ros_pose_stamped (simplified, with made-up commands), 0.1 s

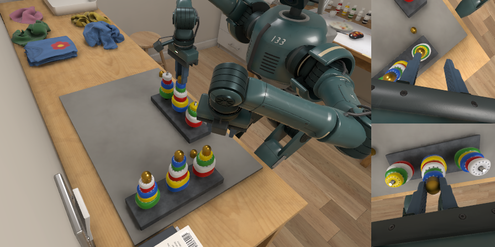R 415 -32 193, 0 0 -100, 24 -97 -1, 24. L 440 298 256, -26 -31 -91, -77 64 0, 43. Base. Camera 717 672 700, -31 -65 -69, -93 37 6
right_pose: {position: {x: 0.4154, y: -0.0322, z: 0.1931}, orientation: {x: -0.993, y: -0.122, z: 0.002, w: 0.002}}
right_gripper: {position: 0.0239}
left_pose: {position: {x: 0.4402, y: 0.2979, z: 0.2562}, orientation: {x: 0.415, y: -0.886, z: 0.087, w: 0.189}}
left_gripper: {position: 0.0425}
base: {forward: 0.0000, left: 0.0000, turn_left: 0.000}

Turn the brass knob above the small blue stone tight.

right_pose: {position: {x: 0.4167, y: -0.0321, z: 0.1932}, orientation: {x: -0.992, y: 0.127, z: 0.002, w: -0.003}}
right_gripper: {position: 0.0000}
left_pose: {position: {x: 0.4406, y: 0.2977, z: 0.2560}, orientation: {x: 0.415, y: -0.885, z: 0.087, w: 0.190}}
base: {forward: -0.0001, left: -0.0002, turn_left: 0.000}
